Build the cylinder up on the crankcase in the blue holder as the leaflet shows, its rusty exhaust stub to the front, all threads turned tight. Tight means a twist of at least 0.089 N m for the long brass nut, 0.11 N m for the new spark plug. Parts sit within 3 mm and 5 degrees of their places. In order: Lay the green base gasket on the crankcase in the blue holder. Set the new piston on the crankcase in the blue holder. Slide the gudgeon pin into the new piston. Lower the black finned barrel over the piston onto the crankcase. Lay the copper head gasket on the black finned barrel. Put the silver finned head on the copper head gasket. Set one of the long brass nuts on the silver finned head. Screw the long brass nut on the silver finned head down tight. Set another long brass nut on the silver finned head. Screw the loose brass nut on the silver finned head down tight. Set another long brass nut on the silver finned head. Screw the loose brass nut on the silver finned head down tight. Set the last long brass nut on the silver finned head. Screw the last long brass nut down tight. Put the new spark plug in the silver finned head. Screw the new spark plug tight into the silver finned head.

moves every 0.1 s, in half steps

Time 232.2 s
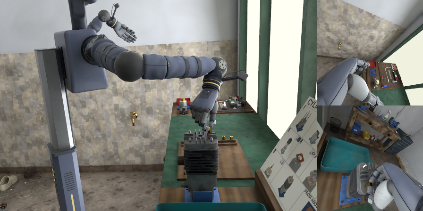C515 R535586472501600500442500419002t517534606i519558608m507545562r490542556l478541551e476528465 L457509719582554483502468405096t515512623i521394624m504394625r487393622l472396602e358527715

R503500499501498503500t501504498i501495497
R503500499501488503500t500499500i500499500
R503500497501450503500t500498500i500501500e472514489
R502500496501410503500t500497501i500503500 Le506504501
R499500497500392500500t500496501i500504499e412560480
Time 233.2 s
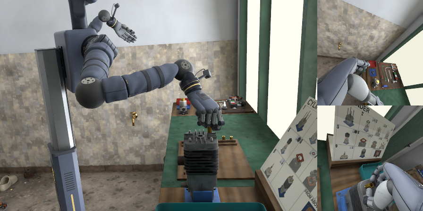C515 R536586471499600500570501429010t517529606i518564608m507544567r490541559l478541553e442547461 L458509719582554483502468405096t515512623i521394624m504394625r487393622l472396602e359528715

R503502499501396498500m500500506l500499503
R503502499501404498500m500500504r500500504l500500503
R503502499501410498500m500500503l500500502
R503500499502414501500r500500502e504518506
R504500500502416501500e526544514
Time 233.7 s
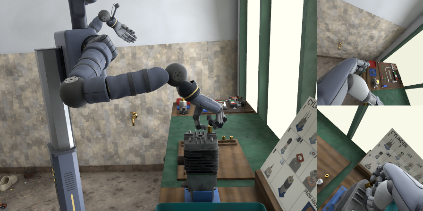C515 R536586470500600499600501510009t517530606i517565608m507543574r490541565l478540558e434547461 L457509719582554483502468405096t515512623i521394624m504394625r487393622l472396602e359527715

R504502502502412501500l501500501e545548516
R503502503500406500500e563538516
R503500503500400500500
R503500503500392500500l500499501
R501498503500388500500
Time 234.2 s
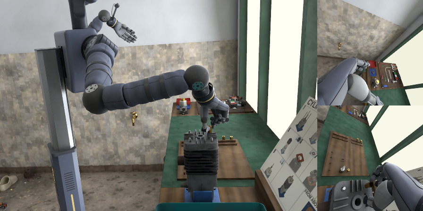C515 R537587471499600500554500584010t517530606i517565608m507543574r490540566l479539559e451551463 L458509719582554483502468405096t515512623i521394624m504394625r487393622l472396602e359528715

R501498503500388500500e593432498
R501500503500390500500
R499500502500390500500
R498498499501418498500
R498498499500464500500
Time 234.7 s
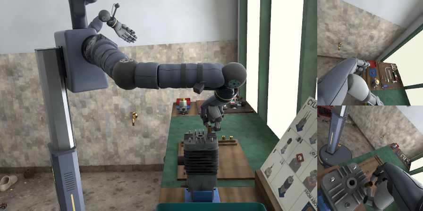C515 R537586472500600500461500592010t517530606i517565608m507543574r490540566l478539560e474534465 L458509719582554483502468405096t515512623i521394624m504394625r487393622l472396602e358527715

R498500499500492500500
R498500499
Ri500499500
Rt501505500i501495500
hold
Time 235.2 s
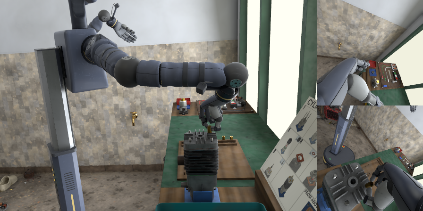C515 R536586472500600500458500591008t517531606i518563608m507543574r490540566l478539560e475533465 L458509719582554483502468405096t515512623i521394624m504394625r487393622l472396602e358527715

Rt500504500i500495500
Ri501495500
Rt500498499i500498499
Rt501502498i501496497m500500498r500500498l501501498
Rt501506496i501493495m500500497r500500497
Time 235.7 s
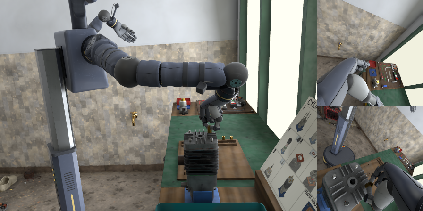C515 R536586472500600500458500591003t518533606i518559608m507543574r490540566l479539559e475533465 L458509719582554483502468405096t515512623i521394624m504394625r487393622l472396602e358527715

Rt501507497i502492496m500500497l501500497
R501500498500530500500t501508497i502490495m500500497r500500497l501500497e479514493
R501500498500574500500t500507497m500500497r500500497
R500500496500602500500t500508497m500500497r500500497l500500498
R500500496500610500500m500500497r500500497l500500498e407570491
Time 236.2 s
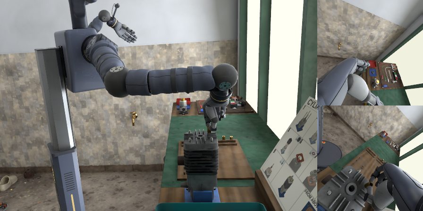C515 R537586472500600500503500600002t518534606i519558608m507544568r490540561l479540555e464542463 L458509719582554483502468405096t515512623i521394624m504394625r487393622l472396602e358527715

R500502496500612500500m500500497l500500498
R499502497500612500500m500500497r500501497l500501498
R499502497500610500500e410536505
R498502499500608500500m500501498r500501498l500501498e423532511
R498502499500606500500
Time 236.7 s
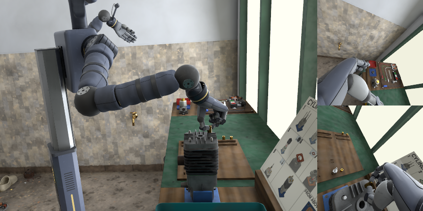C515 R536586470500600500588500548002t518534606i519558608m507544564r490541557l478541552e440555464 L457509719582554483502468405096t515512623i521394624m504394625r487393622l472396602e358527715

R498502499500602500500
R497502501500602500500m500501499r500501499l500501499e482522511
R499502502500604500500
R499502502502606501500
R499502502501610503500
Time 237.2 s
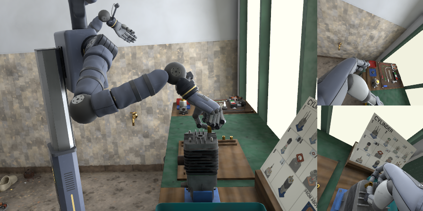C515 R536586470501600500589500455002t518534606i519558608m507545563r490542556l478542551e437561467 L457509719582554483502468405096t515512623i521394624m504394625r487393622l472396602e358527715

R501502503499612502500
R500502504499612502500e592496507
R501502503499608502500
R501500503501592503500e585440486
R502500501501578503500e573376461
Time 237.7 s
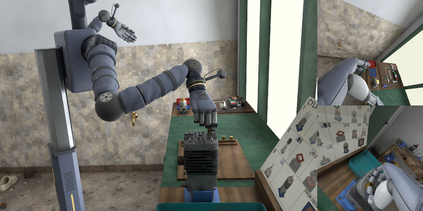C515 R535586471502600500512500401003t517534606i519558608m507545563r490542556l478542551e458557468 L458509719582554483502468405096t515512623i521394624m504394625r487393622l472396602e358527715

R502500501500578504500e575354466
R502500501500592504500e587360491
R504500502501594503500e583392511 Le506504501
R504500502501562503500
hold
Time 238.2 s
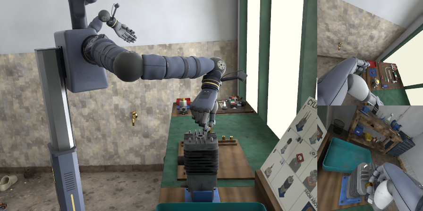C515 R535586472501600499444500417002t517534606i519558608m507545563r490542556l478542551e475528465 L458509719582554483502468405096t515512623i521394624m504394625r487393622l472396602e358527715

hold
hold
Rt502506497i501493496r500501500
R503500499501490503500t500502499i500498499r500501500
R503500497501450503500t500499500i500501500r500499500
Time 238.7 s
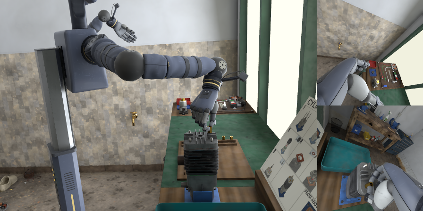C515 R535586472501600499445500417003t517534606i518559608m507545563r490543556l478542551e476528465 L457509719582554483502468405096t515512623i521394624m504394625r487393622l472396602e358527715

R502502496502410501500t500497501i500502500r500499500
R500500496502394501500t500496501i500503500
R500498496500390500500t500496500i500503500e403566487
R499498497498388499500e393576498
R500500500498390499500
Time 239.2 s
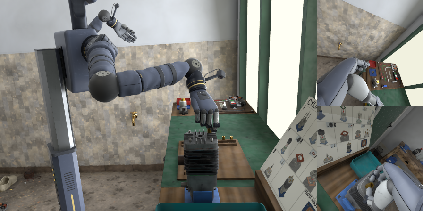C515 R535586471500600501536501407010t517530606i518563608m507545563r490542556l478542551e453544461 L458509719582554483502468405096t515512623i521394624m504394625r487393622l472396602e358527715

R501502498500390500500i500502499m500499505r500498502l500499501
R503502497500390500500m500499506r500499506l501498505e417506499
R503502497501396498500i499501500m500500506l500499504
R503502499503404499500m500500506r500500503l501499506
R503500499503410499500m500499505r500500502
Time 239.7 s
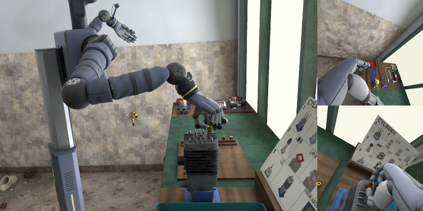C515 R536587471499600500598500478010t517529606i518565608m507545570r490540562l478540556e434546461 L457509719582554483502468405096t515512623i521394624m504394625r487393622l472396602e358527715

R504500500501416498500r500500502l501499504e504518506
R504502500500416500500l500500502e526544514
R502502501502412501500r500500502l500500501e547548517
R504500502502406501500r500500502e566536515
R503500503500398500500m500500501
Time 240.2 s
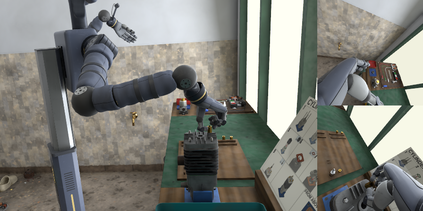C515 R536587471500600500582500557010t517529606i517565608m507543573r490540565l479539559e442554464 L458509719582554483502468405096t515512623i521394624m504394625r487393622l472396602e358527715

R503500503498392499500
R501500503500390500500
R501498503500390500500r500500501e596432497
R499498502500390500500
R498500504500390500500
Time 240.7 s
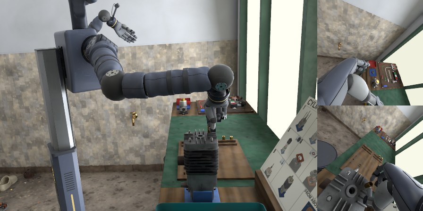C515 R537587471500600500494500600010t517529606i517565608m507543574r490540566l479539559e467540464 L458509719582554483502468405096t515512623i521394624m504394625r487393622l472396602e358527715

R499498502501418498500
R498498499500462500500
hold
R499500497
hold
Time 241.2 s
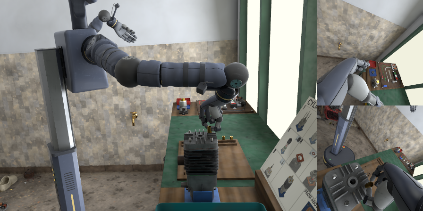C515 R536586472500600500458500591010t517529606i517565608m507543574r490540566l479539559e475533465 L458509719582554483502468405096t515512623i521394624m504394625r487393622l472396602e358527715

R502500501i500499500
Rt501505501i501494500e498496499
hold
Rt500504500i501494499
Ri500499500
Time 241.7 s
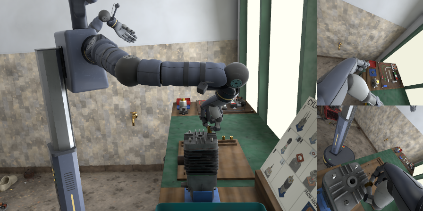C515 R537586472500600500458500591003t518534607i518560608m507543574r490540566l479539559e475532465 L458509719582554483502468405096t515512623i521394624m504394625r487393622l472396602e358527715

Rt500499499i500499499
Rt500500499i500496498m500500499r500500499
Rt501504497i502492496m500500497r500500497l500500497
Rt501507496i502490495l501500497
R501500498500528500500m500500497r500500497
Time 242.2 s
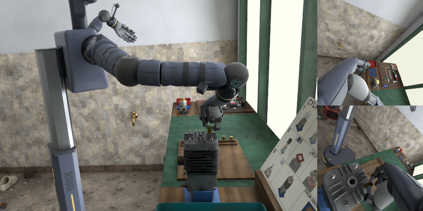C515 R537586472499600500460500592002t518534605i519558608m507543572r491540563l479539557e475532465 L458509719582554483502468405096t515512623i521394624m504394625r487393622l472396602e358527715

R501500498500574500500t500507497i501490495m500500497r500500497l501501498e442556487
R500500496501604498500t500508497m500500497l500500498
R498500495500610500500m500500497r499500497l500500498e403570491
R498502495500612500500i502490495m500500497r499500497l500500498
R499502497498612499500
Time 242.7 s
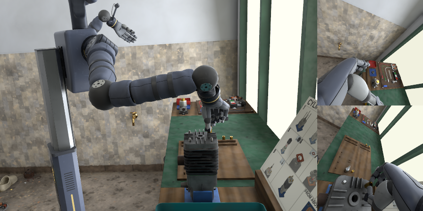C515 R537586471500600500544500590001t518534606i518558608m507543567r490540560l479540554e454549463 L458509719582554483502468405096t515512623i521394624m504394625r487393622l472396602e358527715

R497502497498610499500m500500497r500501497l500501498e410536505
R496502498500608500500e423530509
R498502499500606500500
R497502501500602500500m500501498r500501499l500501499e460526515
R497502501500602500500
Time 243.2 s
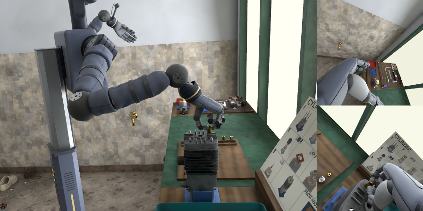C515 R536586470500600500600500502002t518534606i518558608m507544563r490541557l478541551e436558466 L458509719582554483502468405096t515512623i521394624m504394625r487393622l472396602e358527715

R497502503500604500500
R498502504500606500500r500502499
R498502504499608502500
R500502504499610502500
R500502504499612502500e592498507
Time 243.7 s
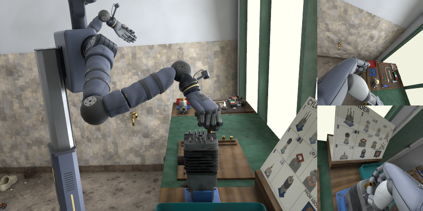C515 R535587470501600500555500416002t517534606i518558608m507544563r490543556l478542551e444562469 L457509719582554483502468405096t515512623i521394624m504394625r487393622l472396602e358527715

R502502505501608503500
R503502503501592503500e584444485
R504502502499578502500e572374458
R502502501498576504500e574348463 Le504504502
R504502502500590504500e586356489
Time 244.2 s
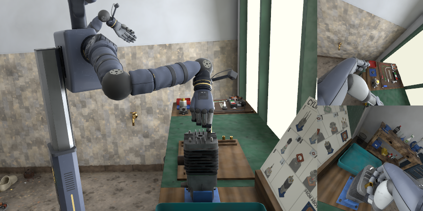C515 R535587471502600499476500403002t517534606i518558608m507544563r490543556l478542551e465542464 L457509719582554483502468405096t515512623i521394624m504394625r487393622l472396602e358527715

R504500502503594503500e583394511
R505500502501562503500
R504500500
hold
hold
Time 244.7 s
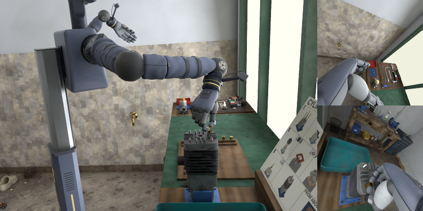C515 R535587472501600499442500418002t517534606i518558609m507544563r490543556l478542551e476528465 L457509719582554483502468405096t515512623i521394624m504394625r487393622l472396602e358527715

Rt502505498i502493496
R504502500502490501500t500502499i500498499
R503502497502450501500t500499500i500501500
R503502497501410503500t500497501i499502500e437536478
R500500496501392503500t500496501i500503500e415552479
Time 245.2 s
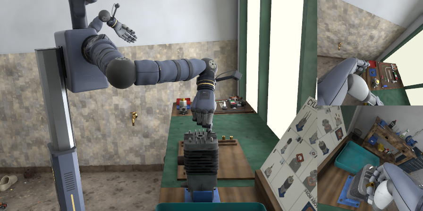C515 R536587471500600500484500401005t517532606i518560609m507544563r490543556l478542551e469533463 L458509719582555483502468405096t515512623i521394624m504394625r487393622l472396602e358527715

R499500497499388502500t500495500i500505499m500500501e399568485
R500500500500388500500t500496500m500499505r500499502l500498504e393578498
R500500500500390500500t500498500m500500506r500498506l500499503
R501502498500390500500t501501500m500500506r500498504l501498506
R501504498501390498500m499500506r500498506
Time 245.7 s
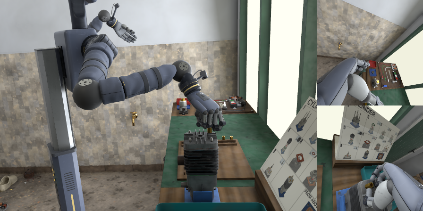C515 R536587471499600500577501436011t517529606i518565608m507544570r490541561l478539556e442548461 L458509719582554483502468405096t515512623i521394624m504394625r487393622l472396602e358527715

R503502499501396498500i500499500m499499505r500499505l501499504e435494499
R503500499501402498500
R504502502503408499500
R504502502503416499500r500500501l500500501e505508502
R504502500502418501500e529542513
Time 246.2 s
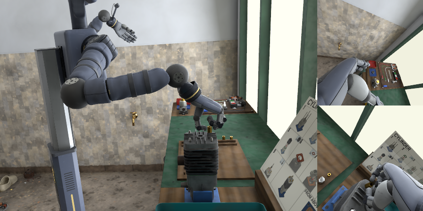C515 R536587470500600499599500517009t518530606i518564608m506543574r490540566l479539559e433546461 L457509719582554483502468405096t515512623i521394624m504394625r487393622l472396602e358527715

R504500502502412501500e548554520
R503500503500404500500
R503500503500398500500
R501502503500394500500
R501500503501390498500
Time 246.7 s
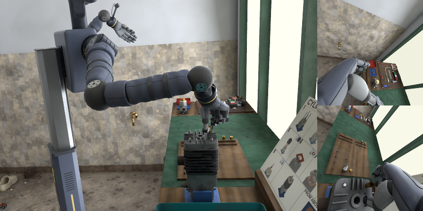C515 R537587471500600500545500589009t518530606i518564608m506543574r490540566l479539560e451549463 L458509719582554483502468405096t515512623i521394624m504394625r487393622l472396602e358527715

R501498503500388500500
R501498503500388500500e599422505
R501500503500390500500
R499500502500420500500
R498496499500464500500
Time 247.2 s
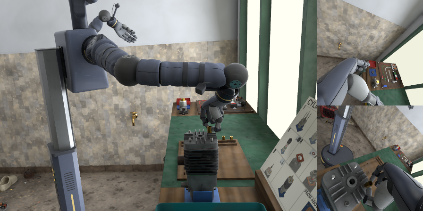C515 R537587472500600500459500591009t518530606i518564608m506543574r490540566l479539560e475532465 L458509719582555483502468405096t515512623i521394624m504394625r487393622l472396602e358527715

R496500498
hold
hold
hold
R501500503
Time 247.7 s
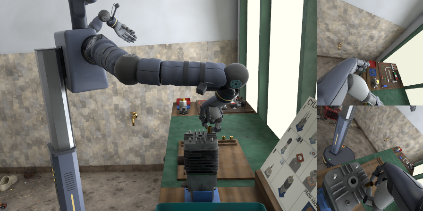C515 R537587471500600500459500591009t518530606i518564608m506543574r490540566l479539560e475531465 L458509719582554483502468405096t515512623i521394624m504394625r487393622l472396602e358527715

R502502505
hold
R500500500
hold
hold
Rt500505500i500495500
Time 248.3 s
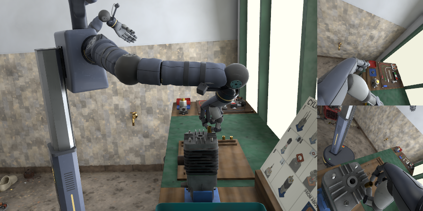C515 R537587472500600500459500591009t518530606i518564608m506543574r490540566l479539560e475531465 L458509719582554483502468405096t515512623i521394624m504394625r487393622l472396602e358527715

hold
Ri501494500
Ri501494499
Rt500497500i500499499
Rt500501498i500496497m500501500r500500499l500500499
Rt501506497i501494496m500500497r500500497l501500497
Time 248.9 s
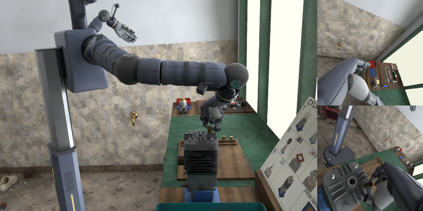C515 R537587472500600500459500591003t518533606i518558608m506543573r490540565l479539559e475531465 L458509719582554483502468405096t515512623i521394624m504394625r487393622l472396602e358527715

Rt501508496i502491495
R501500498500510500500m500500497r500500497l501501497
R501500498500548500500t501508497i502490496m500500497r500500497l501500497e458536490
R501500498500588500500i501490495m501500497l500500498
R500500496500604500500m501500497r500500497l500500498e405566486
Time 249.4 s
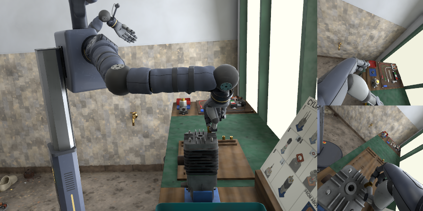C515 R537587472499600500502500600001t518534606i518557608m506543568r491540560l479539555e467538463 L458509719582554483502468405096t515512623i521394624m504394625r487393622l472396602e358527715

R497502497500608500500i501491495m500500497l500500498
R497500497498610499500m500500497r500501497l500501498
R498502499500610500500e407564511
R497502501500608500500t501508496m500501498r499501498l500501499
R497502501500608500500e431544517
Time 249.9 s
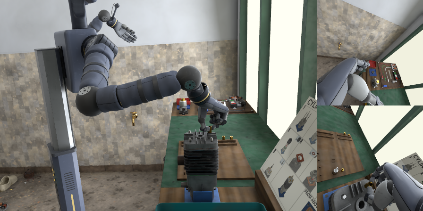C515 R537587470499600500586501551002t517534606i518557608m507544564r490541557l479540552e443554464 L458509719582554483502468405096t515512623i521394624m504394625r487393622l472396602e358527715

R497502503498606499500e449550525
R497502503498604499500m500501499r500502499l500501499
R498502505500606500500
R498502505500608500500
R499502506500608500500
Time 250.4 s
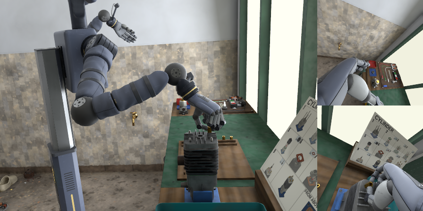C515 R536587470500600501589500455002t517534606i518557608m507545563r490543556l478541551e437563469 L457509719582554483502468405096t515512623i521394624m504394625r487393622l472396602e358527715

R501502507499608502500
R503502508499606502500e578498503
R503502508497602501500
R504500506497588501500e581488506
R505500504499572502500e567446482
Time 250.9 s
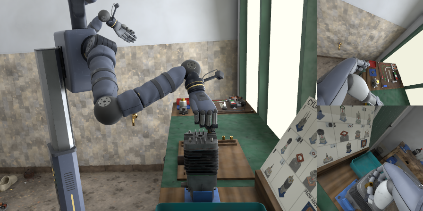C515 R535587471501600500519500402002t516534606i518558608m507545563r490543556l478541551e455564471 L457509719582554483502468405096t515512623i521394624m504394625r487393622l472396602e358527715

R505500504501566503500e561386457
R505500504498550504500e551388464 Le504504502
R505500502498524504500
hold
hold
